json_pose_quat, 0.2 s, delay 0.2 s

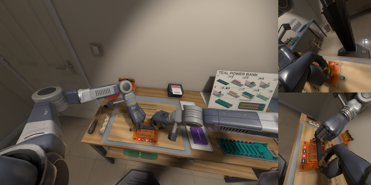R 379 -63 945, 0 0 -100, 52 85 0, 17, tips 14 31 124, 24 64 125, 6 61 124, -10 43 56, -22 42 51. L 376 65 945, 0 0 -100, 73 69 0, 21, tips 15 -29 124, 24 -65 125, 7 -65 125, -10 -41 66, -21 -39 60. Base. Camera 116 10 1463, 72 9 -69, 13 -99 0
{"right": {"position": [0.379, -0.063, 0.945], "rotation": [0.002, -0.271, -0.963, -0.002], "gripper": 0.017, "thumb": [0.014, 0.031, 0.124], "index": [0.024, 0.064, 0.125], "middle": [0.006, 0.061, 0.124], "ring": [-0.010, 0.043, 0.056], "little": [-0.022, 0.042, 0.051]}, "left": {"position": [0.376, 0.065, 0.945], "rotation": [0.001, -0.396, -0.918, -0.001], "gripper": 0.021, "thumb": [0.015, -0.029, 0.124], "index": [0.024, -0.065, 0.125], "middle": [0.007, -0.065, 0.125], "ring": [-0.010, -0.041, 0.066], "little": [-0.021, -0.039, 0.060]}, "base": [0.000, 0.000, 0.000]}

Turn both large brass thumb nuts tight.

{"right": {"position": [0.379, -0.062, 0.946], "rotation": [0.001, -0.270, -0.963, 0.000], "gripper": 0.025, "thumb": [0.015, 0.025, 0.124], "index": [0.024, 0.068, 0.126], "middle": [0.006, 0.066, 0.125]}, "left": {"position": [0.376, 0.065, 0.947], "rotation": [-0.002, -0.397, -0.918, 0.000], "gripper": 0.029, "thumb": [0.014, -0.025, 0.124], "index": [0.024, -0.069, 0.125], "middle": [0.006, -0.069, 0.125], "ring": [-0.010, -0.041, 0.065], "little": [-0.021, -0.039, 0.059]}}
